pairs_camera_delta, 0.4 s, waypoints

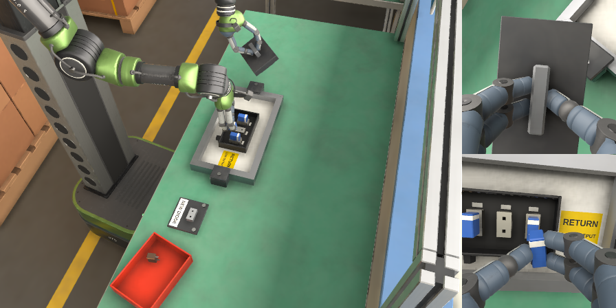R 0 -94 1331, 17 66 73, -15 75 -64, 8, tips 0 -13 144, 12 12 146, -12 12 146. L 74 -351 1464, 64 61 46, -75 62 22, 8, tips 0 13 145, 12 -12 146, -12 -12 146. Camera 1114, -5 -60 -80

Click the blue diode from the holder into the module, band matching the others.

R: position x=+23 y=-23 z=+34 rotation rx=+5.1 ry=+0.6 rz=+12.3 grip=-8 thumb thumb_x=+0 thumb_y=+20 thumb_z=-10 index index_x=+0 index_y=-17 index_z=-8 middle middle_x=+0 middle_y=-17 middle_z=-8 | L: position x=+0 y=+0 z=+0 grip=-8 thumb thumb_x=+0 thumb_y=-20 thumb_z=-9 index index_x=+0 index_y=+19 index_z=-9 middle middle_x=+0 middle_y=+19 middle_z=-9
